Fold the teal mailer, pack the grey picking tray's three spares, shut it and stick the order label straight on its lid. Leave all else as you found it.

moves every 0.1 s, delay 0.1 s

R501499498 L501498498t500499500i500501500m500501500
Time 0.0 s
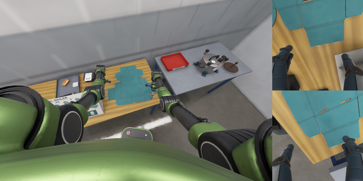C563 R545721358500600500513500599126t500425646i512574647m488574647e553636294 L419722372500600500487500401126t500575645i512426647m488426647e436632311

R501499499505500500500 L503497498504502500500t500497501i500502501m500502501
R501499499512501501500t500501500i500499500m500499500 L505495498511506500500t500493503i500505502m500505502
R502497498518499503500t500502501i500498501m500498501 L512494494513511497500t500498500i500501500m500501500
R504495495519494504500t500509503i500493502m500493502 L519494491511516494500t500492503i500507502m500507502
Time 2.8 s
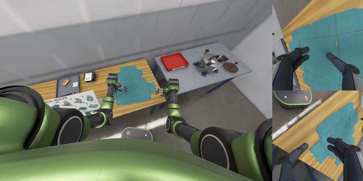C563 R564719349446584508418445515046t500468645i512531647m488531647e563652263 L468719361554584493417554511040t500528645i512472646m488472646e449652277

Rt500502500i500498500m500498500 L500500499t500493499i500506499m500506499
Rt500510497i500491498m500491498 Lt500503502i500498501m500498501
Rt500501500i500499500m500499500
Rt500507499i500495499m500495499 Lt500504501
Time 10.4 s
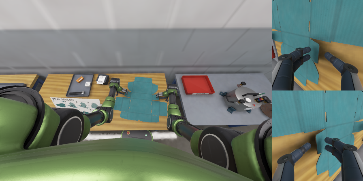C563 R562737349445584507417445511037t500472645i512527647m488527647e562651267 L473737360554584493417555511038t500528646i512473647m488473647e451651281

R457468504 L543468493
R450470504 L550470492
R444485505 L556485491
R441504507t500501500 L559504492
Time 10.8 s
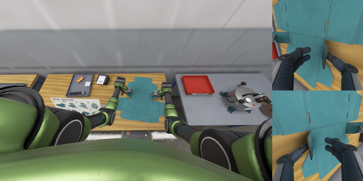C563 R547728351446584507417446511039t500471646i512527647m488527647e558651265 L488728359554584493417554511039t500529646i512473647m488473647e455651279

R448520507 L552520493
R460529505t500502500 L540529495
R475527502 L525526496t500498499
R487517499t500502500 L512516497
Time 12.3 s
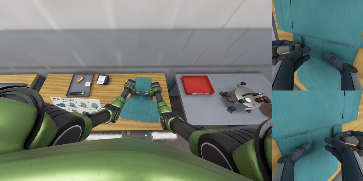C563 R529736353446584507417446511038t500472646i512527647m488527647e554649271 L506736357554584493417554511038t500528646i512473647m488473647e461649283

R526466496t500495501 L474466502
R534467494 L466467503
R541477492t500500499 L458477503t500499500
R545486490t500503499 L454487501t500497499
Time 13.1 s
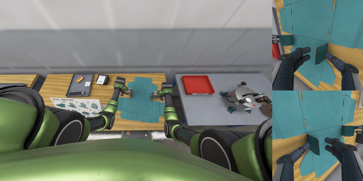C563 R551724341446584507417445511039t500471646i512527647m488527647e559654253 L481724350554584493417555511038t500529645i512473647m488473647e451654267

R516507437 L470507443
R514510438 L472510443
R512512439 L473512444
R511513439 L474512444
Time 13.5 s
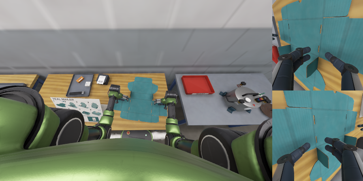C563 R557727322446584507417445511038t500472646i512527647m488527647e557656236 L471727333554584493417555511038t500528645i512473647m488473647e448656250

R509514439 L476513443
R507514439 L478514442
R503517442 L483517445
R500520449 L488520450
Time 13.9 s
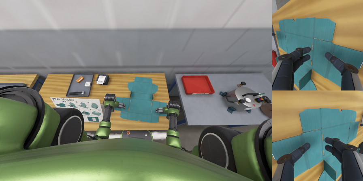C563 R559732302446584507417445511038t500472646i512527647m488527647e552654219 L464732314554584493417555511038t500528645i512473647m488473647e448654233

R498523463 L493524465
R499524479 L496524479
R499518491 L498518492
hold
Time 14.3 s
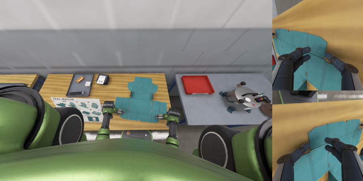C563 R559739293446584507417445511037t500473645i512527647m488527647e550652214 L462739305554584493417555511037t500528645i512473647m488473647e449653227

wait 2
Rt500497501 Lt500503501
Rt500496501 Lt500504501
R496502500t500495501 L504501499
R492501499 L508501498t500505501
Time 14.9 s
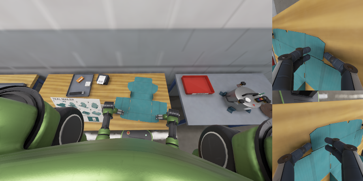C563 R559739292446584507417446511035t500475645i512527647m488527647e550652214 L461739305554584493417554511035t500526645i512473647m488473647e449652227

R489501499t500495501 L512501497
R486501499t500495501 L514500496t500505502
R487498499t500495502 L512498496
R490493499t500495502 L509493496t500504502
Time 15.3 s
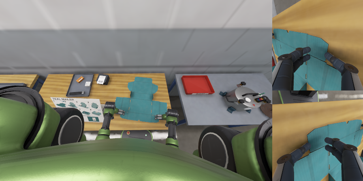C563 R556739293447584507416446511038t500471645i512527647m488527647e551652212 L464739305553584493416554511039t500529645i512473647m488473647e447652226

R492488499 L507488497
R493481499t500501500 L507481498t500499500
R492474501t500505499 L508474499t500495499
R489471501t500508499 L511471498t500492499
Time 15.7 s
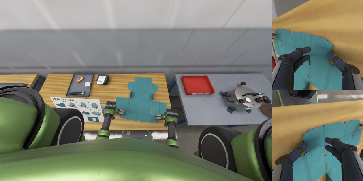C563 R554734292447584507416446511046t500463647i512527647m488527647e552651209 L466734304553584493416554511046t500536647i512473647m488473647e446652223

R485473501t500510499 L515473497t500490498
R481476502t500512498 L519476497t500489498
R476479502t500513498 L523480496t500488498
R472483503t500514498 L527484496t500488498
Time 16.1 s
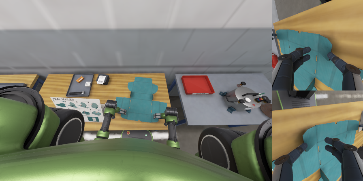C563 R550725293447585507416447511044t500465646i512527647m488527647e554651207 L470725304553585493416553511043t500534646i512473647m488473647e443651222

R484491501t500512498 L516491497t500489499
R510499498 L491499501
R533509496t500501500 L467508504
R544518495t500497501 L456518505t500503501
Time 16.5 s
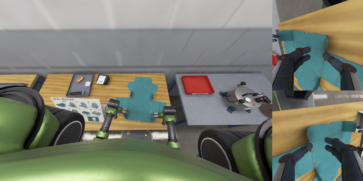C563 R548722293446584507417446511031t500479644i512527647m488527647e553651207 L472722303553584493416554511031t500522644i512473647m488473647e444651221

R537530495t500494502 L462529504t500506501
R523541496t500494501 L477541502t500506501
R501539499t500496501 L499539500
R477525502 L523525497
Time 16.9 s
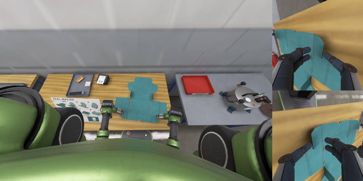C563 R559733292445583507417445511036t500473645i512527647m488527647e549652212 L461732305555583493417555511036t500527645i512473647m488473647e449652225

R463501505 L537501495t500501500
R459479504 L540479494
R457468504 L543469493
R451470505 L549470492
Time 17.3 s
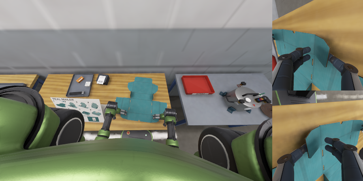C563 R548733293446584507417446511038t500472646i512527647m488527647e555651208 L472733303554584493417554511038t500528646i512473647m488473647e442651223

R444485506 L555485492
R441504507 L558504492
R448520507 L552520494
R460529505 L540529495
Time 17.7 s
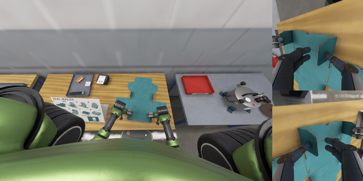C563 R530729295447584507416446511038t500471646i512527647m488527647e564652213 L490729301553584493416554511039t500529646i512473647m488473647e436653230

R475527503t500501499 L525527496
R487517501 L513517497t500499500
Lt500499500
hold
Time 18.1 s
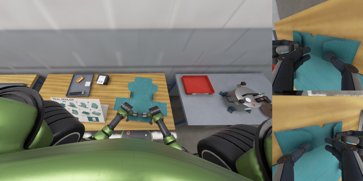C563 R522736296446584507417446511036t500474644i512527647m488527647e565653217 L499736299554584493417554511036t500527645i512473647m488473647e436654234

Rt500498501
R500502499 Lt500502501
Rt500497502
Lt500503501
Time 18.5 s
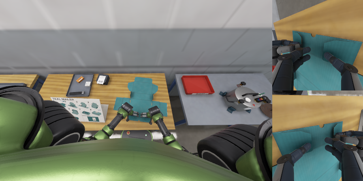C563 R522737297446584507417446511035t500474644i512527647m488527647e565653218 L499736300554584493417554511036t500526645i512473647m488473647e436654235

Rt500496502
Rt500495502 Lt500504502
R501500499 L499500499
R507488498t500494502 L493488500t500505502
R515475497t500494502 L485475501
R526467496t500495501 L474467503
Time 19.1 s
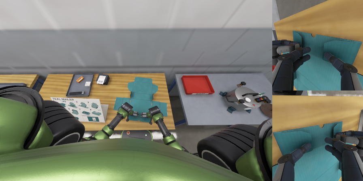C563 R523735296446584507417446511039t500471646i512527647m488527647e565653215 L498735299554584493417554511039t500529646i512473647m488473647e436653233

R534468495t500498500 L465468503t500502500
R541477494t500500499 L458477504t500500499
R543485494t500503499 L456485505t500498499
R538484498t500503499 L463484508
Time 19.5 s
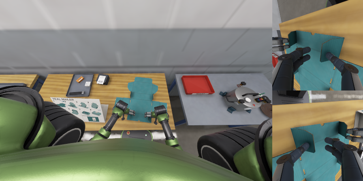C563 R534725295446584507417445511041t500469646i512527647m488527647e560651209 L486725301554584493417555511040t500531646i512473647m488473647e438652225

R529478503t500503499 L473478510
R522472506 L480472512t500499500
R518470508t500501500 L484470512
R513478505 L489478509
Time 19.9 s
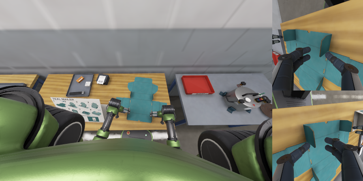C563 R544718296446584507417445511038t500472645i512527647m488527647e556651208 L477718305554584493417555511039t500529646i512473647m488473647e442651224

R507488503
hold
hold
hold
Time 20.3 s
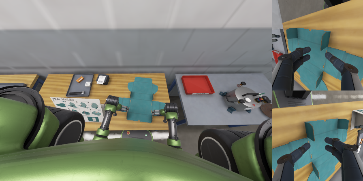C563 R547713297446584507417445511038t500472646i512527647m488527647e555651209 L475713306554584493417555511038t500528646i512473647m488473647e443652224

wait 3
L500500500
R500500500
hold
hold
Lt500504501i500496501m500496501
Lt500523502i500477502m500477502
Lt500546497i500453498m500453498
Lt500563484i500439487m500439487
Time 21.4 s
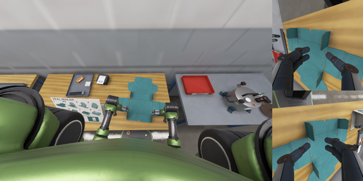C563 R547714297446584507417445511038t500472646i512527647m488527647e555652209 L475714307554584493417555511063t500541648i512461649m488461649e443652224

Lt500553479i500447481m500447481
Lt500532482i500466482m500466482
hold
hold
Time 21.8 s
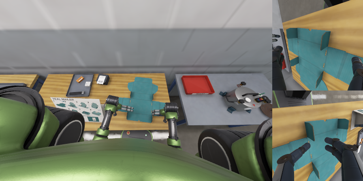C563 R547714297446584507417445511038t500472646i512527647m488527647e555652209 L475714307554584493417555511126t500600629i512401632m488401632e443652224

hold
R519503507 L518497514i500500499m500500499
R538506514 L535494529t500499500
R553509521 L550493540501501503500t500497502i500502501m500502501
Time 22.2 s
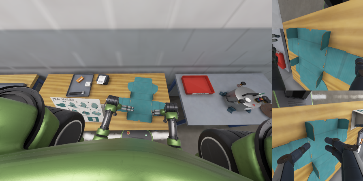C563 R549714298446584507417445511038t500472646i512527647m488527647e554652213 L478713309554584493417555511126t500601628i512398629m488398629e442653230

R557512524500500499500t500501500 L554495542502502507500t500497502i500503502m500503502
R556517525500500498500t500504499i500497499m500497499 L551499537504503513500t500497502i500503502m500503502
R554523524500500497500t500504500i500497500m500497500 L544502529506504517500t500492506i500507505m500507505
R550530523500500496500t500504499i500497499m500497499 L535504520507504520500t500495504i500506503m500506503
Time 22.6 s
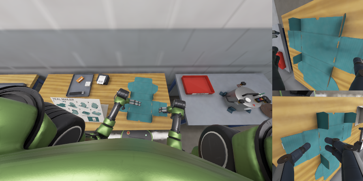C563 R568719305446584507417446511035t500474645i512526646m488526646e553655225 L494712322546589494412546514126t500597631i512402631m488402631e446656247

R544535521500500496500t500510497i500492498m500492498 L528507513508505522500t500496502i500509505m500509505
R535540518500500496500t500501500i500499500m500499500 L523512509508505522500t500495504i500504502m500504502
R526542514t500507498i500495499m500495499 L520519508508505522500t500493505i500505504m500504503
R516539508t500497502i500500502m500500502 L518533507507504520500t500495504i500504504m500504504
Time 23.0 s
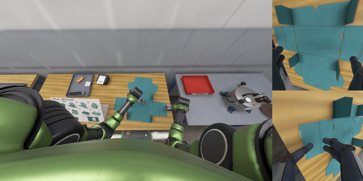C563 R582731313449586506415448511024t500480644i512521645m488521645e557656237 L503716327522598500405521522126t500590636i512410636m488410636e453655257

R507531503500501498500t500503500i500497500m500497500 L515547506506504517500t500496503i500505504m500505504
R502519500t500497502i500502501m500502501 L510557504504503512500i500505503m500506504
R499509499t500498501i500501500m500501500 L504561501t500495503i500505502m500504502
L501555499t500499500i500502501
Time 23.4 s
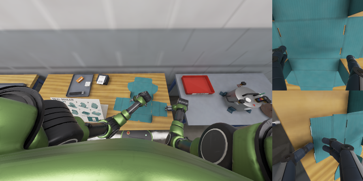C563 R585741314450586507414450512021t500482644i512520646m488520646e559656240 L507731329503600506404501527126t500585640i512415640m488415640e462654264

Rt500495501 L499546499
Rt500494501 L499529499
Rt500493502
Rt500493502
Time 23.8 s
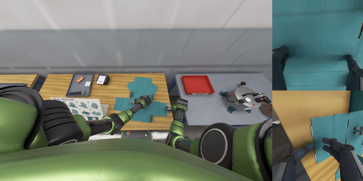C563 R585741315451587507414450512022t500481644i512521646m488521646e559656241 L508744330502600507404501527126t500585639i512415640m488417641e466652268

Rt500493502 Lt500496502i500503501m500502501
Rt500492502 Lt500491504i500506503m500505502
Lt500487506i500509505m500509504
R496502500t500491503 Lt500484507i500512506m500511505
R492501500t500490503 Lt500482507i500514506m500513505
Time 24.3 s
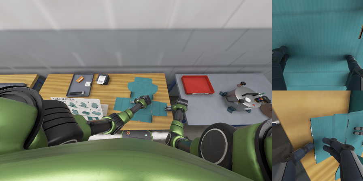C562 R585741315451587507414450512023t500481644i512521646m488521646e559656242 L508744330502600507404501527126t500584640i512416640m488418641e466653269

R487501501t500490503 Lm500512505
R483502501t500491503 Lt500484507i500513505m500511504
R484503501 L498509499t500484507
R488503500 Lt500482508i500514506m500511505
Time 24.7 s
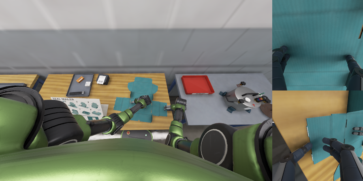C562 R582740316452587507413451512027t500476646i512521646m488521646e559656241 L508744330503600507404501527126t500584640i512417640m488419642e466653269

R491501499t500494502 Lm500512505
R492497499
R492491499t500498501 Li500513506m500511505
R492482500t500501500 Lt500484506i500512505m500510504
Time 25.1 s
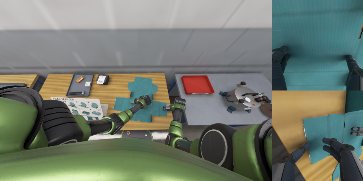C562 R580738316452587507414451512033t500470647i512521646m488521646e558656239 L508744330503600507404501527126t500583640i512417641m488419642e466653269

R490475501t500504499 Lt500486506i500511505m500509504
R488471501t500507499 Lt500488505i500510504m500508503
R483472502t500510498 Li500509504m500507503
R479475502t500513498
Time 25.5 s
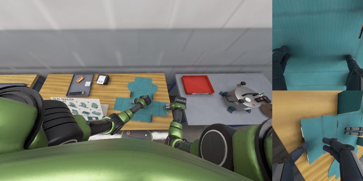C562 R578730316452587507413451512037t500467648i512521646m488521646e556656237 L508744330503600507404501527126t500584640i512417640m488419642e465653269

R474479503t500515497 Lt500486506i500510505m500508504
R469483503t500517497 Lt500485507i500511505m500509504
R480488502500499504500t500518496
R504492499500499506500t500515497
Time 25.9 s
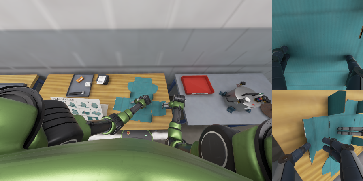C562 R571723317452588507413452512023t500480645i512521646m488521646e556656235 L508744331503600507404501527126t500584640i512417641m488420642e466653269

R528500496500500509500 Lt500486506i500510504m500508503
R544509495501500511500t500497501 Lt500488505i500509504m500507503
R541523495502500513500t500492502 Lt500489505i500508504m500506503
R531534496502500512500 Lt500490505
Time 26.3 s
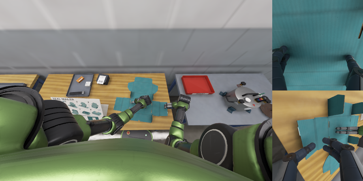C563 R582725315442581507420442511021t500483644i512521646m488521646e558656239 L508744330502600507404500527126t500583640i512416640m488419642e466653269

R511536499501500508500t500495501 Lt500489505i500509504m500507503
R489530502
R474515504 Lt500489505i500508504m500506503
R466497504
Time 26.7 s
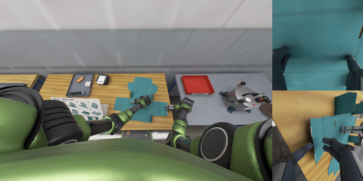C563 R582735315436577508424436510026t500478645i512521646m488521646e560656243 L508744330502600507404501527126t500584640i512417640m488419642e466653268

R466481504
R469471504
R471466504 Lt500491504i500507503m500505502
R471464504
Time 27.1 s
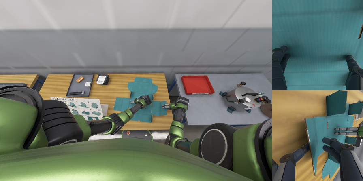C563 R571727317437577508424436510027t500477646i512521646m488521646e557656238 L508744330502600507404500527126t500583640i512416640m488419642e466653269

R469465504500500501500 Lt500492504
R466467505 Lt500490505i500508504m500506503
R462470505t500502500 Lt500487506i500510505m500508504
R458473506 Lt500486506
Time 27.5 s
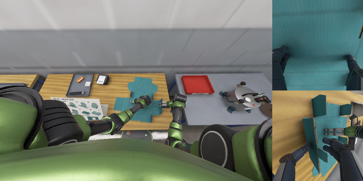C563 R561716318437577508424436510027t500477646i512521646m488521646e556656234 L508744330503600507404501527126t500584640i512417640m488419642e466653269

R454477506 Lt500487506
R450481507 Lt500488505i500509504m500507503
R457487506t500502499 Lt500490505i500508504m500506503
R472493504 Lm500506502
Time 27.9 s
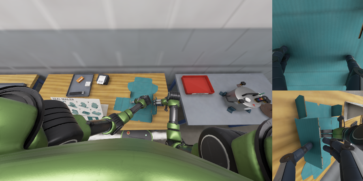C563 R545709320437577508424436510026t500478646i512521646m488521646e557656232 L508744330503600507404501527126t500583640i512417640m488419642e466653269

Lt500491504i500507503
Lm500505502
Rt500501500 Lt500491504
Lt500489505i500509504m500507503
Lt500485506i500511505m500510504
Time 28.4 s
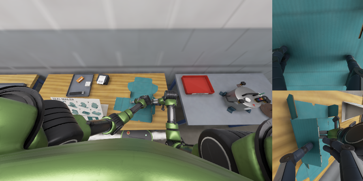C563 R542708321436577508424436510025t500479645i512521646m488521646e557656232 L508744330502600507404501527126t500583640i512417640m488419642e466653269

Lt500484507i500512506
Lt500484507m500511505
R499501502 Lt500483507i500513506
Rt500500501 Lt500484507
Lt500485506i500512505m500510504
Lt500487506i500511505m500509504
R500500501t500499500 Li500510504m500508503
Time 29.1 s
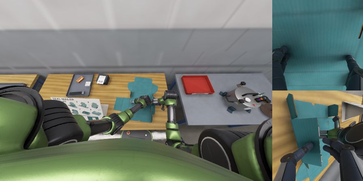C562 R542708321436577508424436510025t500479646i512521646m488521646e557656233 L508744330503600507404501527126t500583640i512417641m488419642e466653269

Lt500488505i500509504m500507503
R501498498t500498500 Lt500489505
R506488483 Lm500506503
R510479464 Lt500488505m500507503
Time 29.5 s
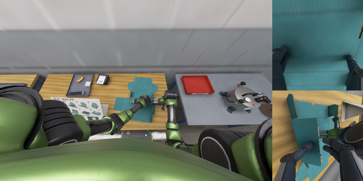C563 R543707320436577508424436510026t500477646i512521646m488521646e557656231 L508744330503600507404501527126t500583640i512416640m488419642e466653268

R510482447
R505494438501501500500t500501499
R498511437503502498500 Lt500487506i500510505m500509504
R493523442506505496500 Lt500485506i500512505m500510504
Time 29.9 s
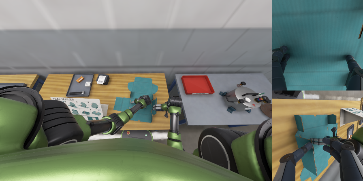C562 R545704301437577510424436510026t500478645i512521646m488521646e553652212 L508744330503600507404501527126t500583640i512416640m488419642e466653269

R491528457511508493500t500504499i500498499m500498499 Lt500484507
R492528471514511491500t500507498i500496499m500496499 Lt500485507
R492525484517512490500t500501501i500498501m500498501
R493525492517513490500t500500501i500499500m500499500
